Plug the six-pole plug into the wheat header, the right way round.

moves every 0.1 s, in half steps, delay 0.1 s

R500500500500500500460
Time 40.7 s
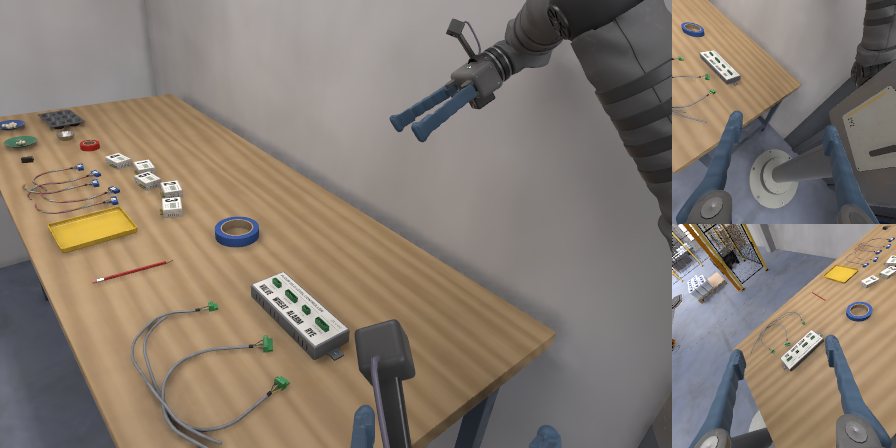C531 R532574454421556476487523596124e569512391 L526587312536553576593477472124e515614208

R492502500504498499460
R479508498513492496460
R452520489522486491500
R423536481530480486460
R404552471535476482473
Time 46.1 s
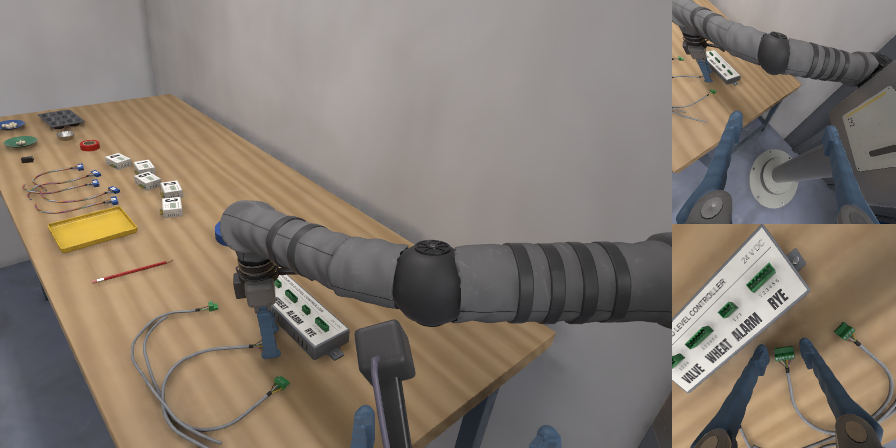C531 R476671420511599501515500401049e532590366 L526587312536553576593477472124e515614208

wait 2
Re503522494
Re506540495
Re507556496
R500500500e510558499
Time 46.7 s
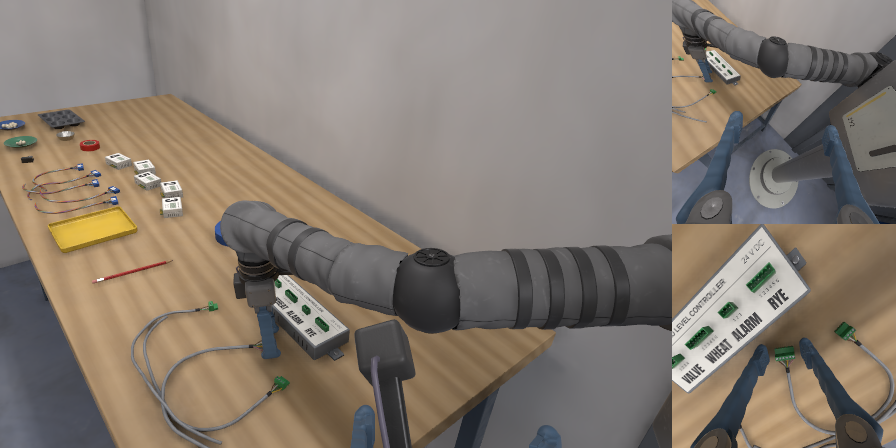C531 R476671421511599501515500401049e532593366 L526587312536553576593476472124e515614208

Re511558503
Re512556508
Re514554512
Re515554516
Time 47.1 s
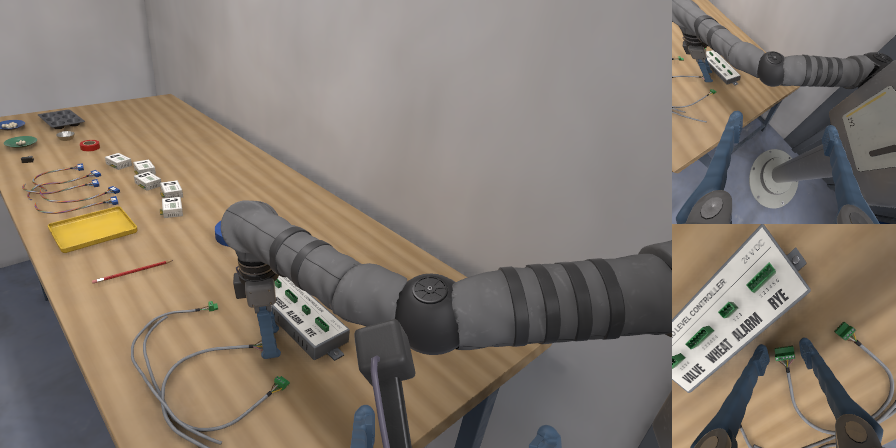C531 R476670421511599502515500401049e533602366 L526587312536553576593476472124e515614208

Re516552521
Re517550525
Re517546528
Re517542531
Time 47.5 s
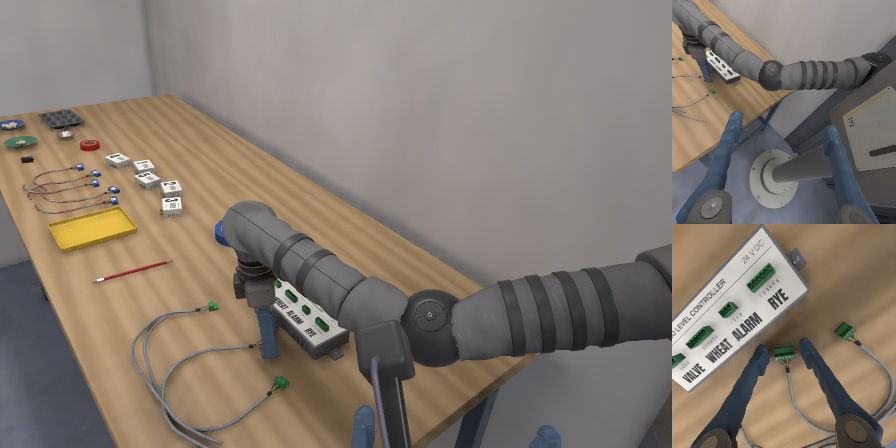C531 R476670421511599502515500401049e536610369 L526587312536553576593476472124e515614208

Re518540532
Re519538536
Re519534539
Re519532542
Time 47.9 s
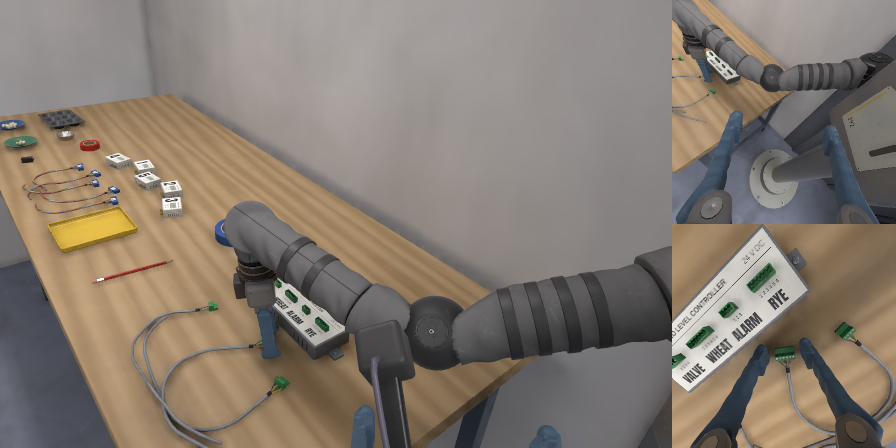C531 R476670421511599502515500401049e539617374 L526587312536553576593476472124e515614208

Re521528543
Re520524546
Re520520546
hold
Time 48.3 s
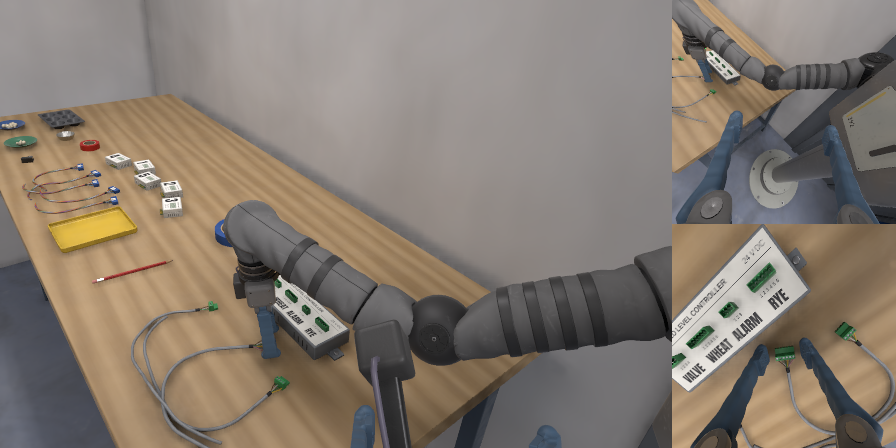C531 R476670421511599502515500401049e542621380 L526587312536553576593476472124e515614208

hold
hold
hold
hold
R500500500500500500477
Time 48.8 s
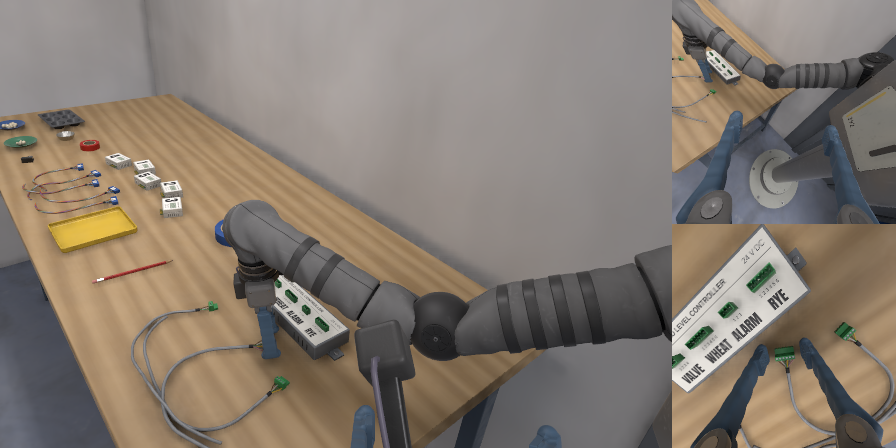C531 R476671421511599501515500401049e543623384 L526587312536553576593476472124e515614208

hold
hold
hold
hold
hold
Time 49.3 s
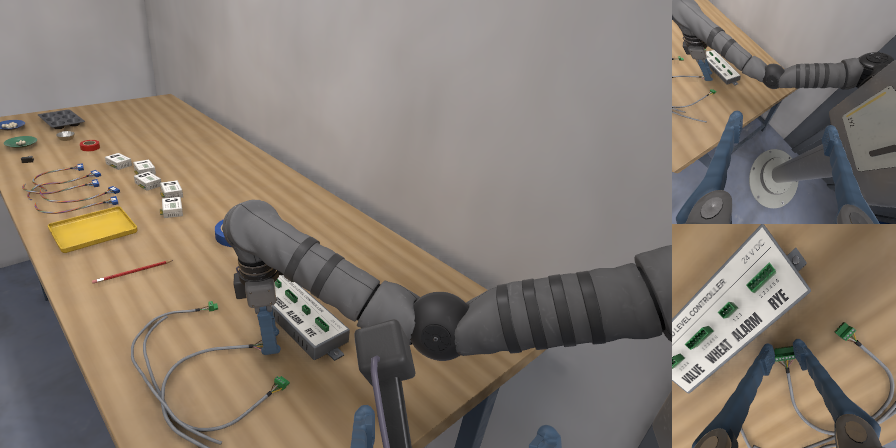C531 R476671421511599502515500401029e543623384 L526587312536553576593476472124e515614208

hold
R500500500500494500500
R500500500500488500500
R500500503500478500500e505504512
R500500503500466497500
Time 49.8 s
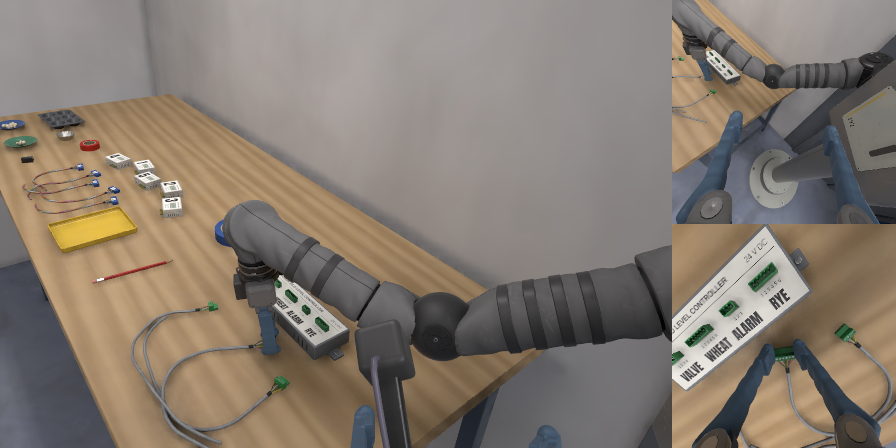C531 R476671420511599502519500402029e543623384 L526587312536553576593476472124e515614208

R500500506502456496500
R498500504502450493500
R498500504503450492500
R498500504505450490500
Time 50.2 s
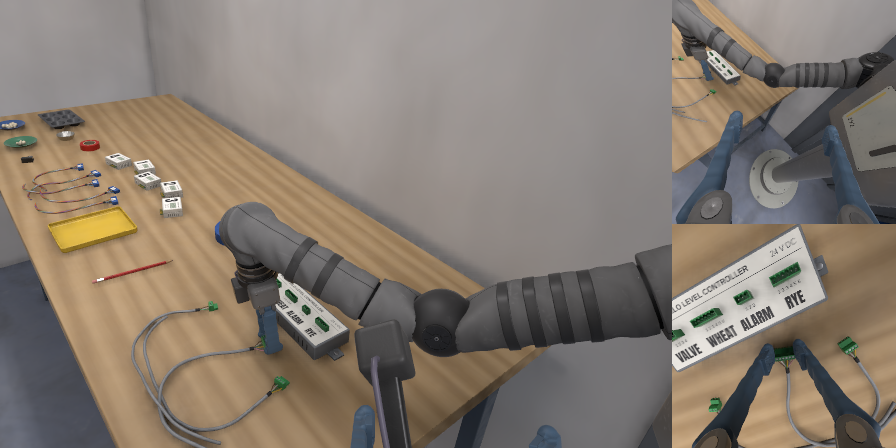C531 R476671421512599505541500409029e544623386 L526587312536553576593476472124e515614208

R498500504506450489500
R498500504511450488500
R497498503512452486500
R497498503513454485500
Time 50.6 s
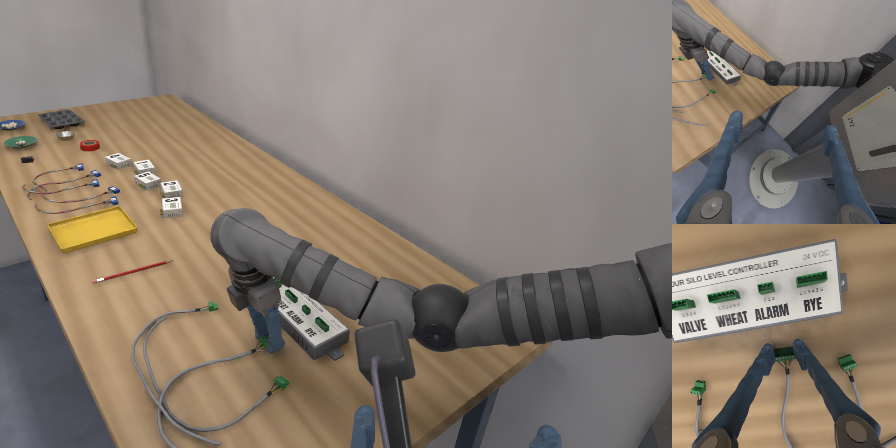C531 R476670422516598513564500424030e544622388 L526587312536553576593476472124e515614208

R497498503516454485500
R497498503521456484500
R497498503523456484500
R496498501525458483500
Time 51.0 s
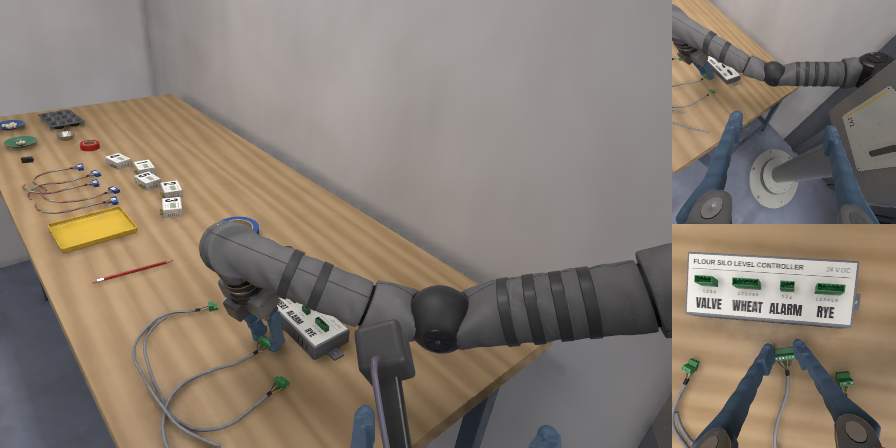C531 R476670422519594527581500442030e543622387 L526587312536554576593476472124e515614208

R496498501528460483500
R497498500530462486500
R497498500533464486500
R497498500536466486500
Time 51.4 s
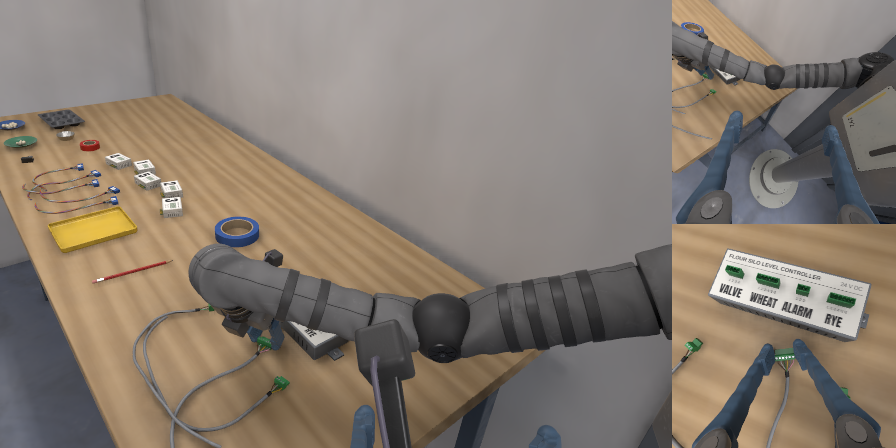C531 R475670423519586548593500464030e545626384 L526587312536553576593476472124e515614208

R497498500539468486500
R497498500542470489500
R497498500543474491500
R499498499544476492500
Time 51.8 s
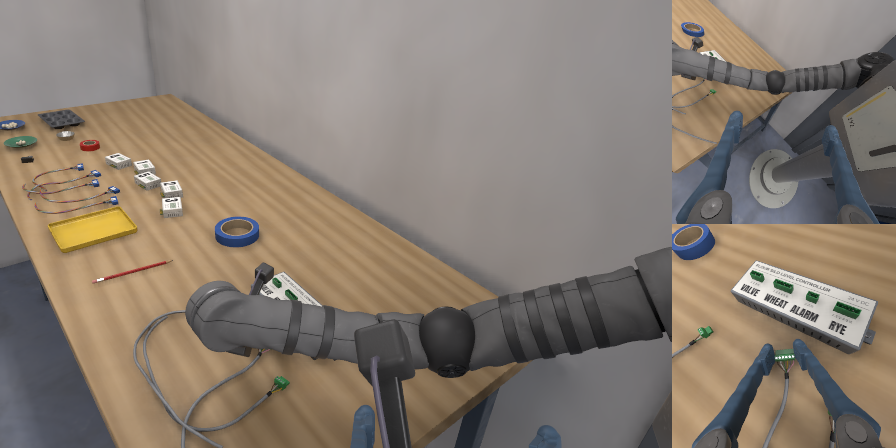C531 R474669423515574566598500478030e547630383 L526587312536553576593476472124e515614208

R497498497547480492500
R499498499547482492500e513518499
R497496497548486494500
R499498499548490494500
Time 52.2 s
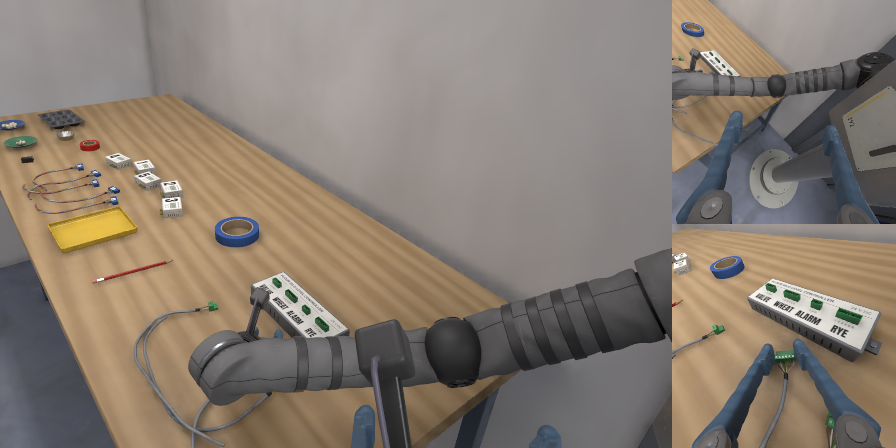C531 R474669422510554584599500489030e550634383 L526587312536553576593476472124e515614208

R500498497543494496500
R500498497531496499500
R500500497518498499500
hold
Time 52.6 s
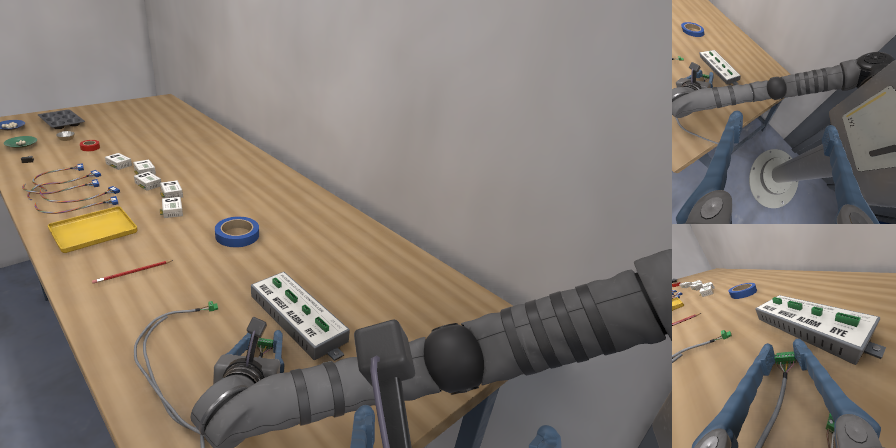C531 R474668422508532594600500492030e550635379 L526587312536554576593476472124e515614208

hold
hold
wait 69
R500494500501500499490
R500486500500500500500
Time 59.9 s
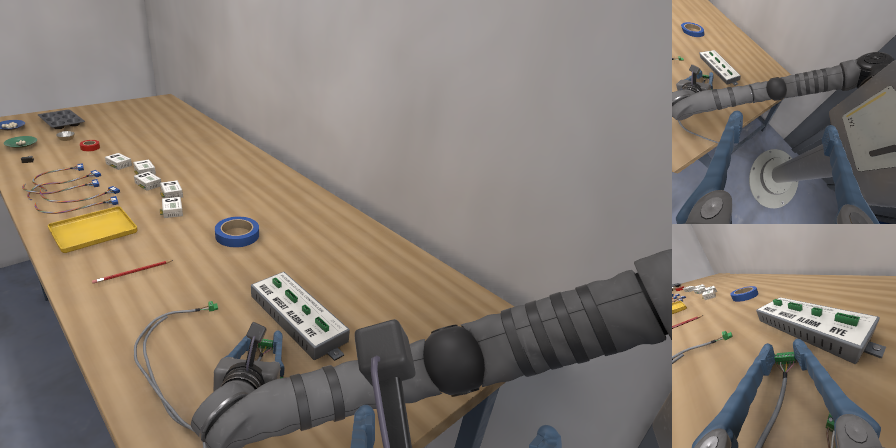C531 R474668422507531595600500492030e549635379 L526587312536553576593476472124e515614208

R499470501491504505500
R500458503482508513500
R503446506474514519500
R505442509468520524500
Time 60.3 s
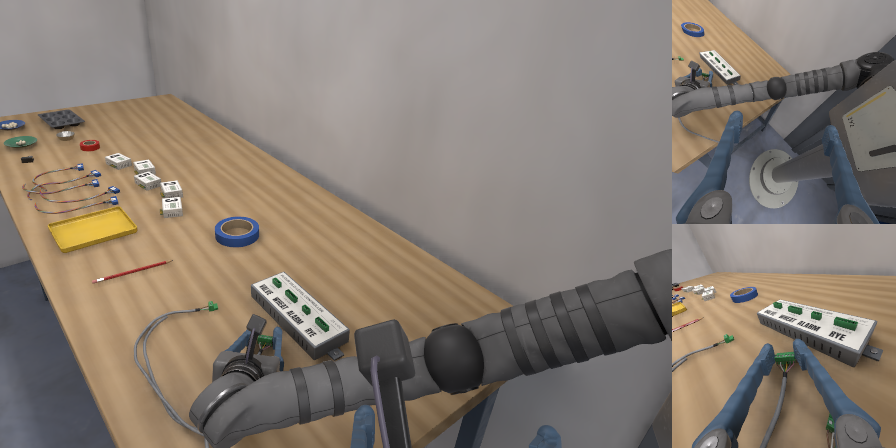C531 R474665422508535593600502491029e550635380 L526587312536553576593476472124e515614208

R505442512465524524500
R505444514462526524500
R506446519462528524500
R507448523464528522500
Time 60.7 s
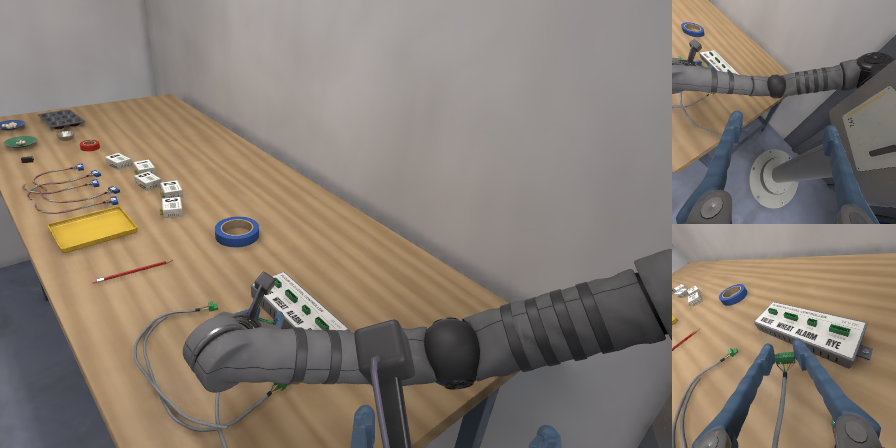C531 R475656423513553584597512478029e548632381 L526587312536553576593476472124e515614208

R509460522468532524500
R505472517475534529500
R504484510487542536500
R501490507499548544500
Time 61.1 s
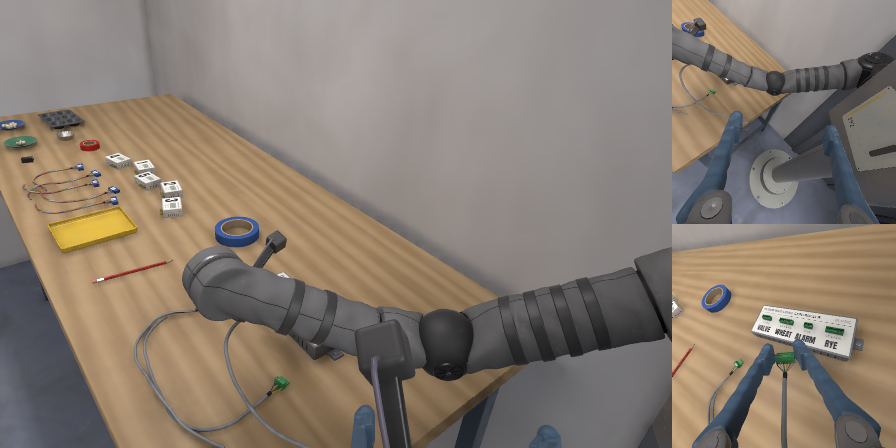C531 R476649427517570569589519459029e545627380 L526587312536553576593476472124e515614208

R501496504510560553500
R501496501517570563500e497498484
R501496504519578569500e497498484
R501496504519582572500e497498481
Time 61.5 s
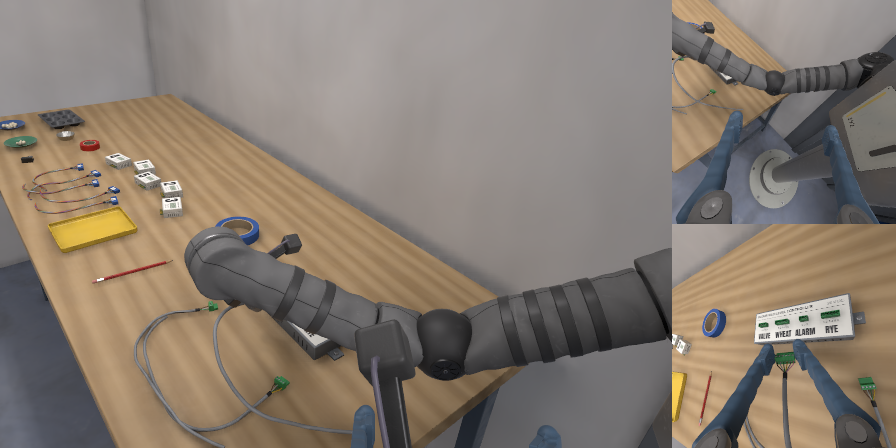C531 R476648428518573566559545433029e543626377 L526587312536553576593476472124e515614208

R501496504521584573500e497498479
R501496504521584573500
R501498504521584573500
R500498503521582573500
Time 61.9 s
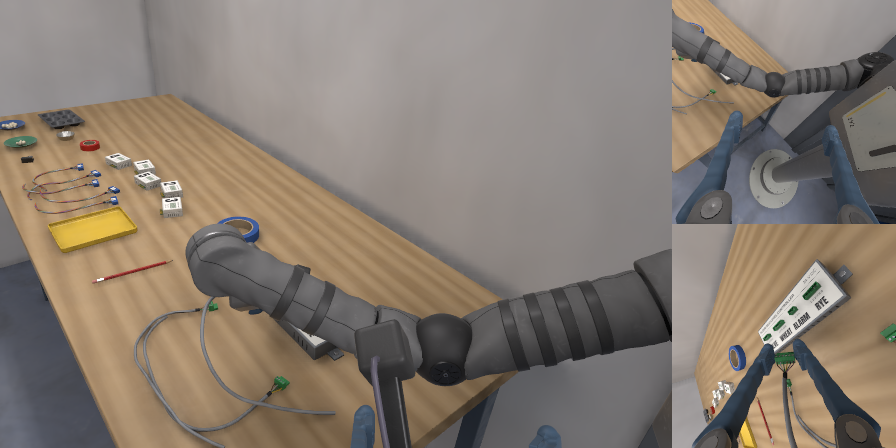C531 R476647429519573565509565425029e543625374 L526587312536553576593476472124e515614208

R500496503522582575500
R500496503522582575500
R501496504522582575500
R501496504519584575500
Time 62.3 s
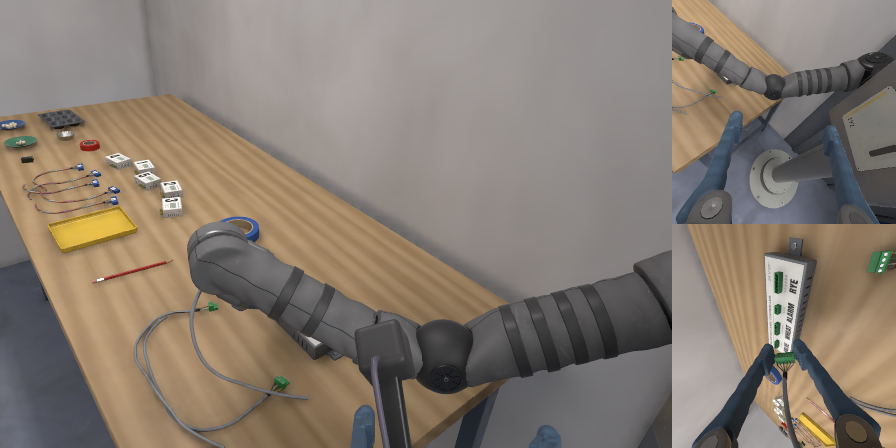C531 R476647429518573565450564442029e542625370 L526587312536553576593476472124e515614208

R501496504519584575500
R501496504519584575500e497494484
R500498503522582575500
R501496504521582573500
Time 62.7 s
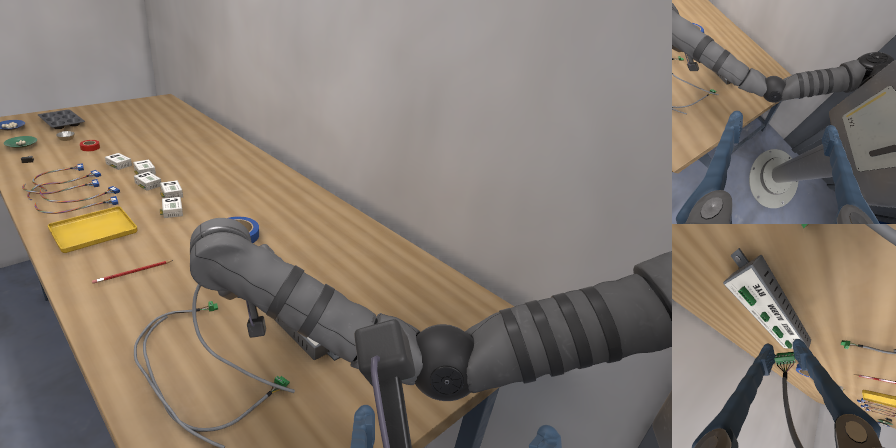C531 R477646430518574565407534487029e541623366 L526587312536553576593476472124e515614208

R501498504519574566500
R501496504514566557500
R502496509503556545500
R505494517493548536500
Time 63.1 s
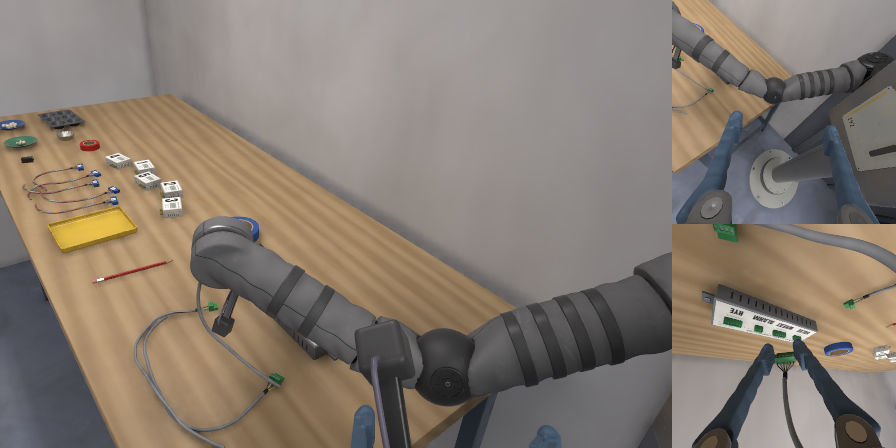C531 R477646430518574565403502524029e541623364 L526587312536553576593476472124e515614208

R508494533480542526500
R512498549472538520500
R516512559465536515500
R516526559464536514500
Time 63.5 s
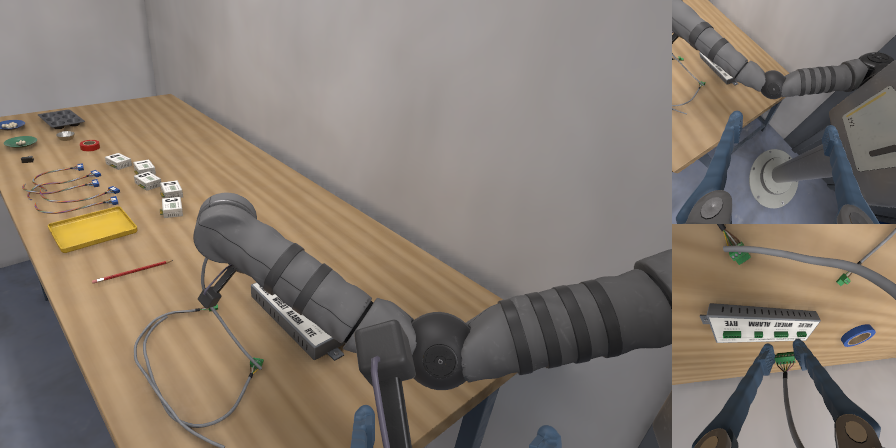C531 R478645435520581555413489549029e538616367 L526587312536553576593477472124e515614208

R513540547464536514500
R510548534465536512500
R506548519467534511500
R502542509471530507500
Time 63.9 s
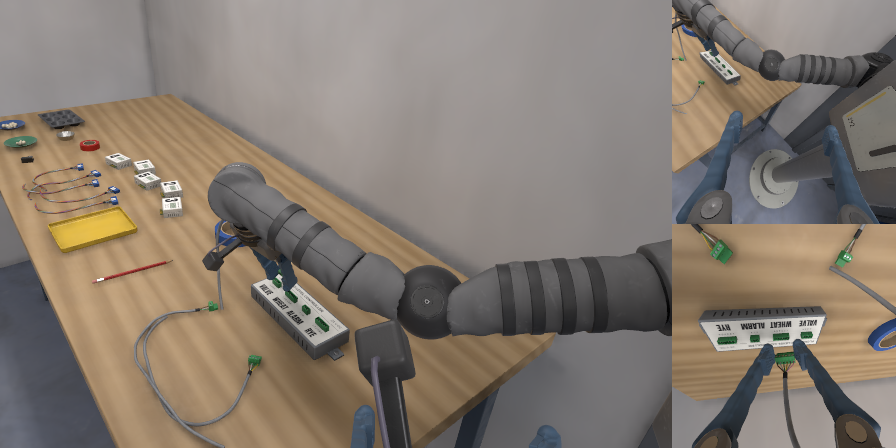C531 R480651444523592530427496569029e536604383 L526587312536553576593477472124e515614208

R501530501480520505500
R500518500
R500510500
hold
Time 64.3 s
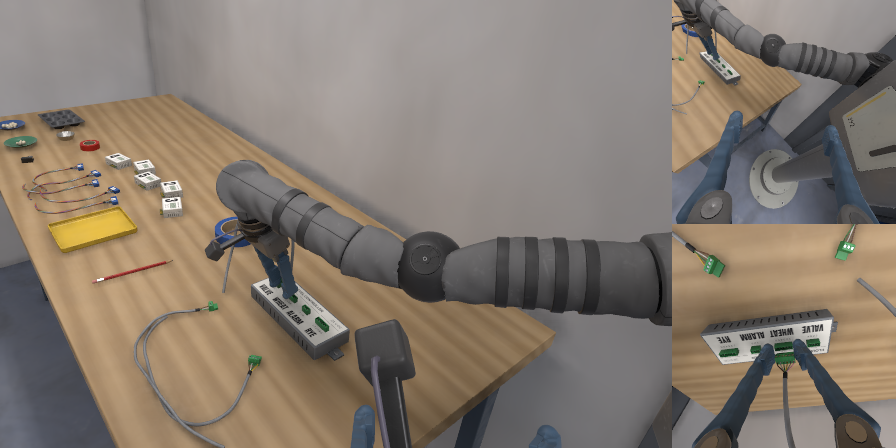C531 R481656444524595518435502576029e536600389 L526587312536553576593477472124e515614208

hold
R500502500
hold
hold
hold
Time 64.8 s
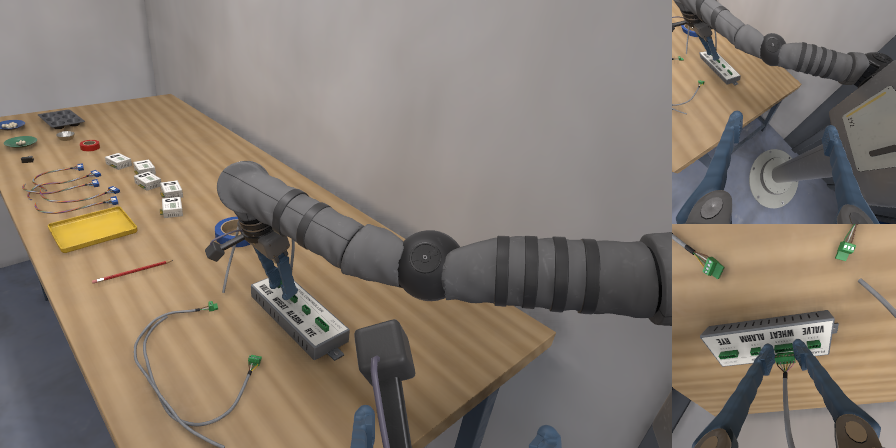C531 R481657444524596517436502576029e536600390 L526587312536553576593476472124e515614208

R503504500501502499500
R504508499503504497500
R506512500503506497500
R504514499503504497500
R503512500
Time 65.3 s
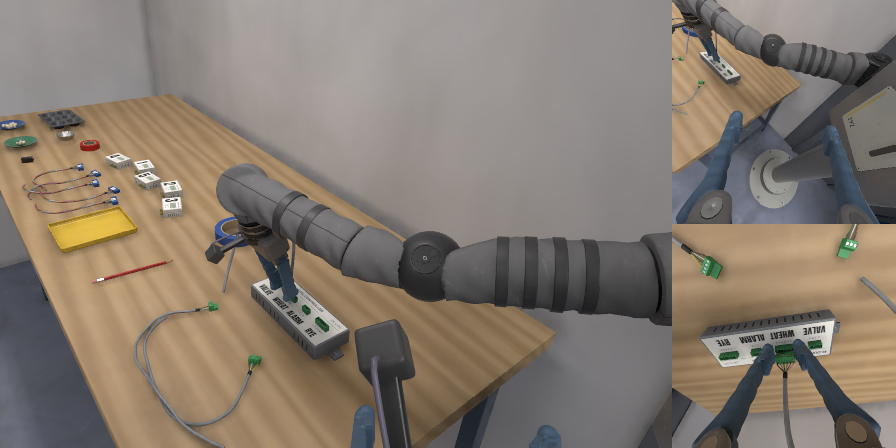C531 R481658444525595518437502577029e537600390 L526587312536553576593476472124e515614208

R500512500
R500510500
R501510501
R501508501
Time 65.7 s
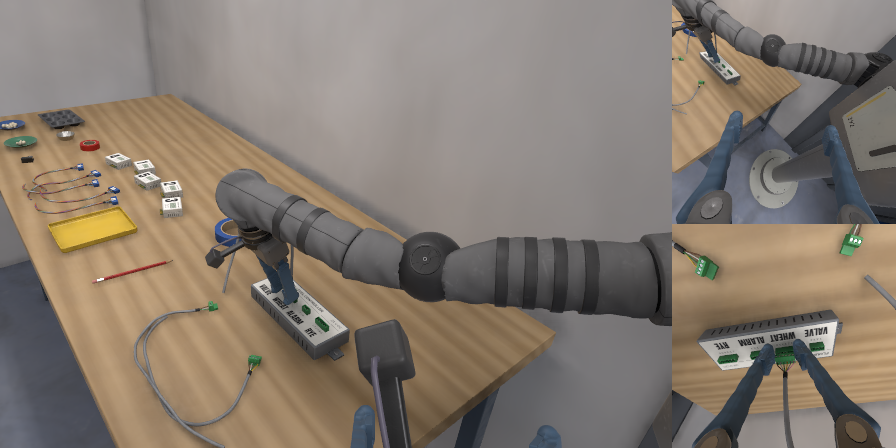C531 R481660444526595519438502578029e537601390 L526587312536553576593476472124e515614208

R503512503
R504516504
R507518505
R507518505
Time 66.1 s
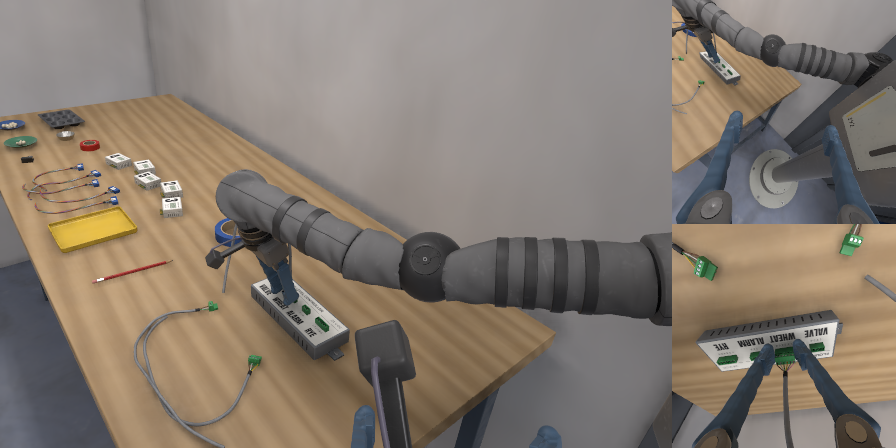C531 R481660444526595519438501578029e537601390 L526587312536553576593477472124e515614208

R508516506500500500500
hold
hold
R505510506
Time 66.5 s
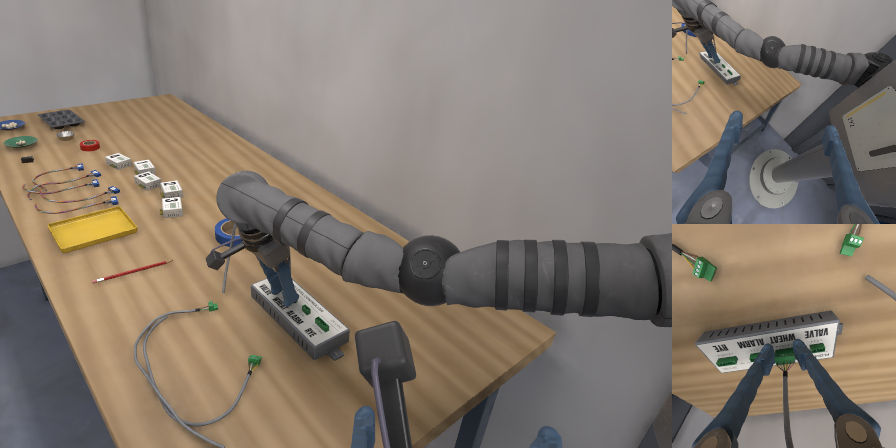C531 R481661444525595519438501578029e537602389 L526587312536553576593477472124e515614208

R503506503
R501504501
R501502501
R501500501
hold
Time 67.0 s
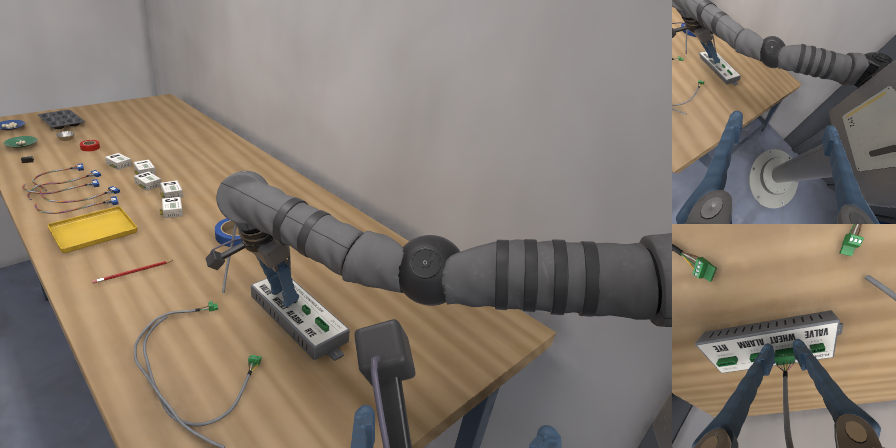C531 R481661444525595519438501579029e537602390 L526587312536553576593476472124e515614208

hold
R501500501500500500510
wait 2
R500500500
hold
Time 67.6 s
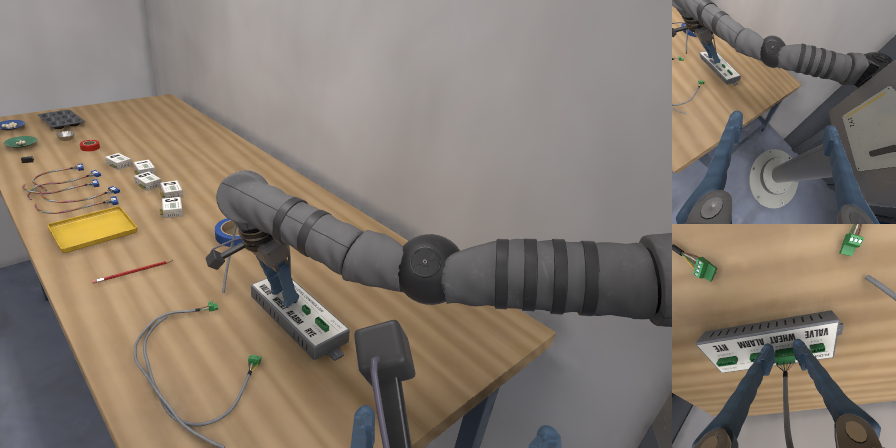C531 R482661444525595518438501579034e537602390 L526587312536553576593476472124e515614208

hold
hold
R499494499
R497486497501498499500
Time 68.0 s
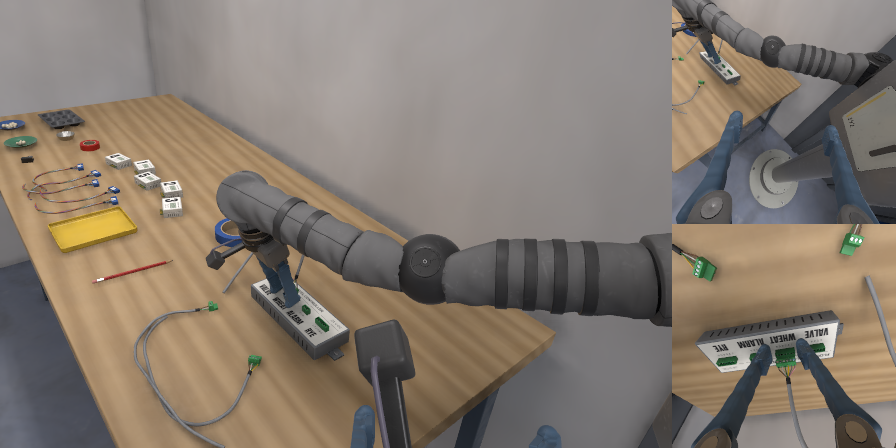C531 R481661444525595519438501579039e537602390 L526587312536553576593476472124e515614208

R496480496503498500500
R495480494
R496486496503498500500
hold
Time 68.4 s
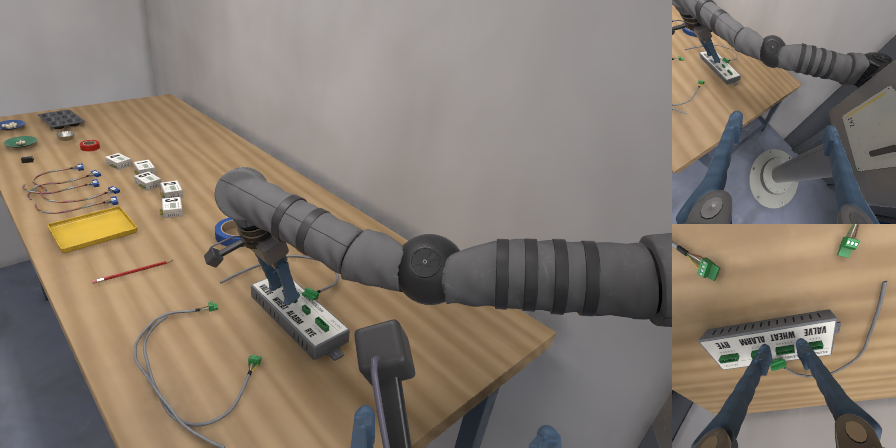C531 R481658444525595520437500578039e536601388 L526587312536553576593476472124e515614208

hold
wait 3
R500500500500500500470
hold
hold
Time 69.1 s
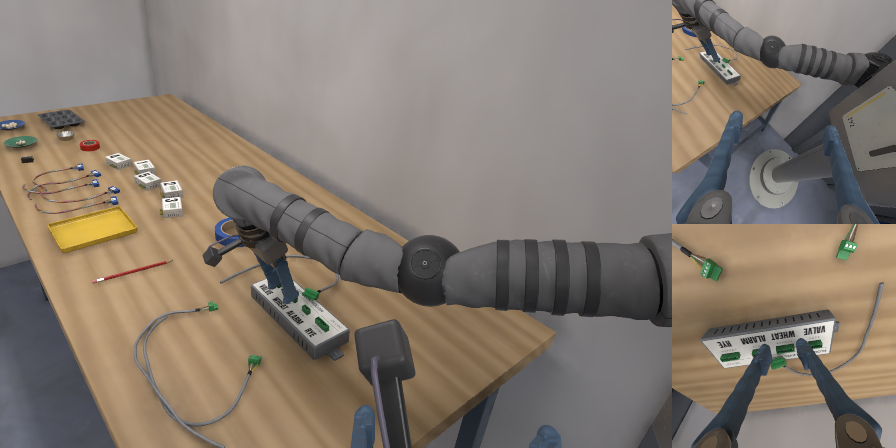C531 R481657443525595521437500578039e536601388 L526587312536553576593476472124e515614208

hold
hold
hold
hold
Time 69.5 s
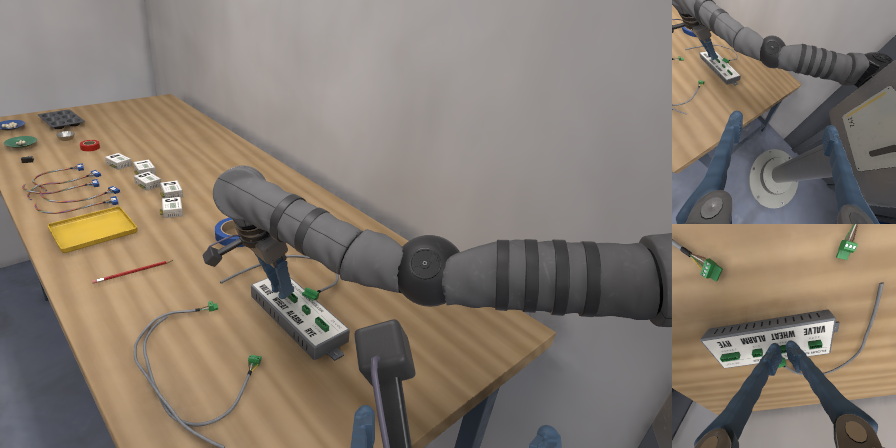C531 R481657443525595521437500578008e536601388 L526587312536553576593476472124e515614208

R501504501
R503508503
R504514504
R507516507
R508518509
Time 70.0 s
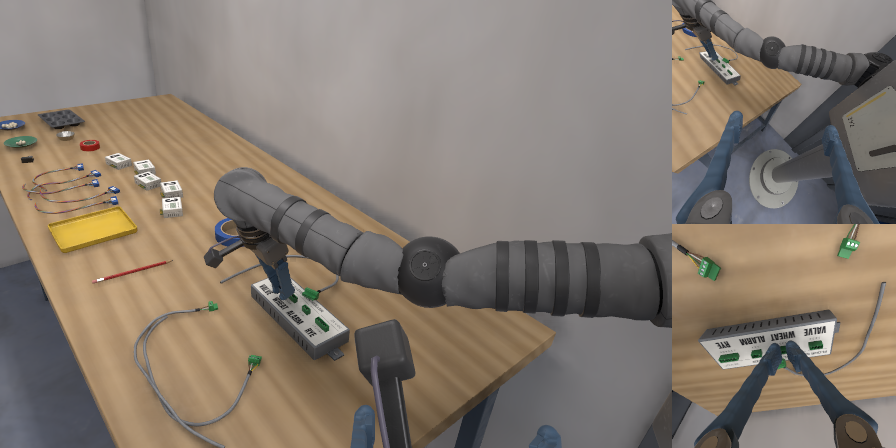C531 R481658444525595521437500578008e536602388 L526587312536553576593476472124e515614208

R508518509
R508518506
R508516506
R507514505
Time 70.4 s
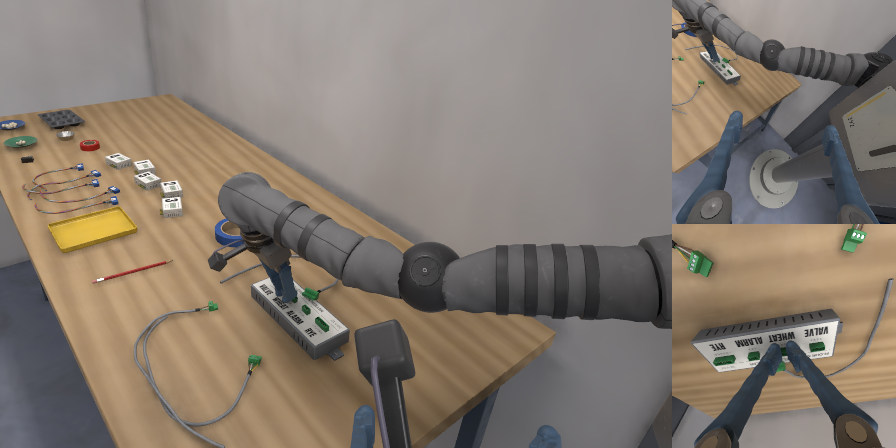C531 R482661445525595521437500578008e537604388 L526587312536553576593476472124e515614208

R505512506
hold
R505514506
hold
R504516504
hold
R503516503
R501514501
R500512500
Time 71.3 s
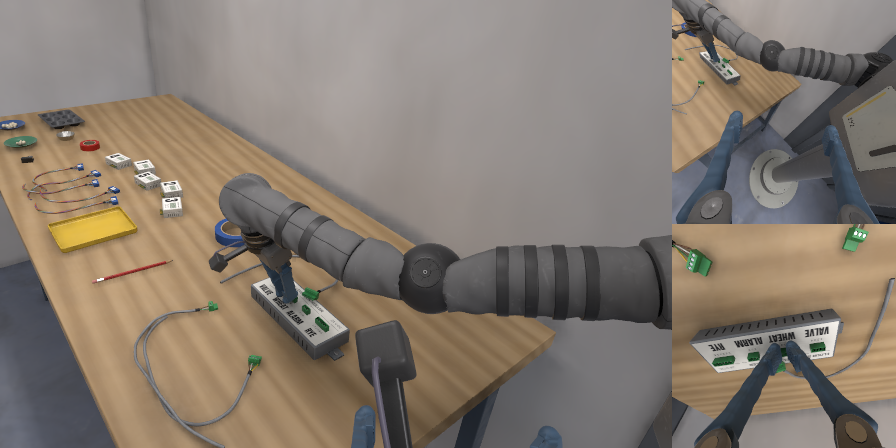C531 R482661445525595521437500578008e537604388 L526587312536553576593477472124e515614208

R497506497
R495500494
R492490491
R489484491
R492480494
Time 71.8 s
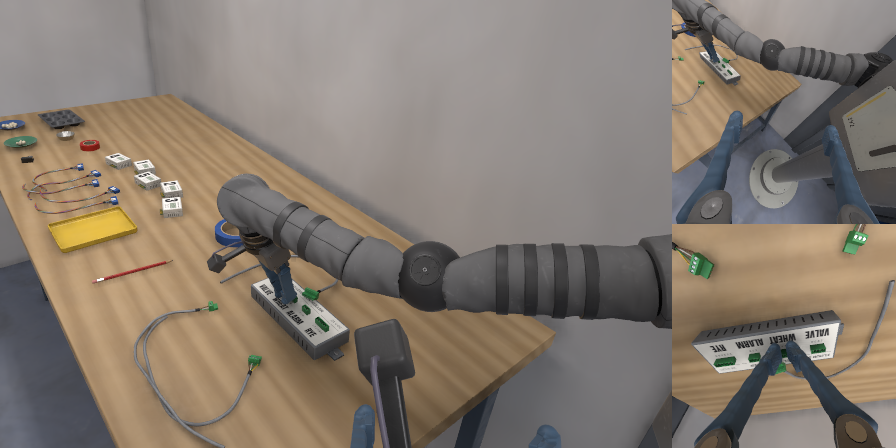C531 R482661444525595521437500578008e537604388 L526587312536553576593476472124e515614208

R494484497
hold
hold
hold
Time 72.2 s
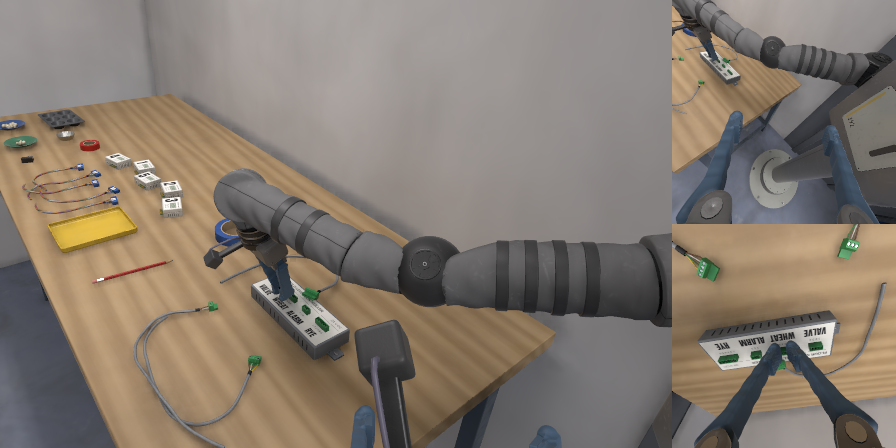C531 R481659444525595521437500578008e536602388 L526587312536553576593476472124e515614208

hold
R500494500496498504513
R501488501491496511500
R507478505486492521500e503540468
R515474508482488530500
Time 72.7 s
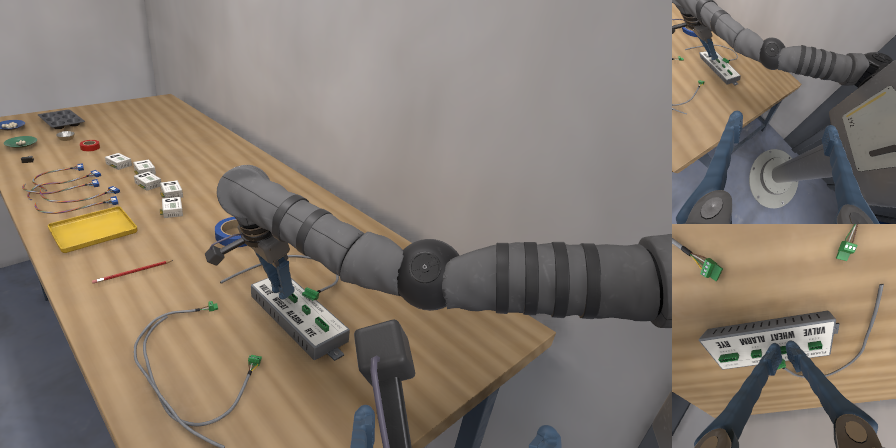C531 R481657444522596518436500577008e536602387 L526587312536553576593476472124e515614208

R523474514478484536500
R530478518475482538500
R534484520477482540500
R537490523477482540500
